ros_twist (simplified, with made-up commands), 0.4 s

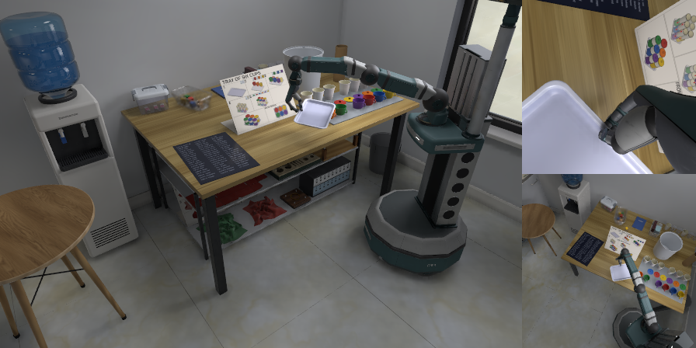R 694 -117 887, -57 18 -80, 76 -24 -60, 0, tips 15 44 122, 16 57 124, 4 56 124. Base. Camera 919 1623 1678, 0 -83 -56, -100 3 -4

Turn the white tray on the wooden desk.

twist: {linear: {x: -0.002, y: 0.081, z: -0.021}, angular: {x: 0.00, y: 0.00, z: 1.18}}
gripper: {position: 0.000}
thumb: {thumb_x: 0.000, thumb_y: 0.000, thumb_z: 0.000}
index: {index_x: 0.000, index_y: 0.000, index_z: 0.000}
middle: {middle_x: 0.000, middle_y: 0.000, middle_z: 0.000}
cmd_vel: {linear: {x: 0.000, y: 0.000}, angular: {z: 0.000}}
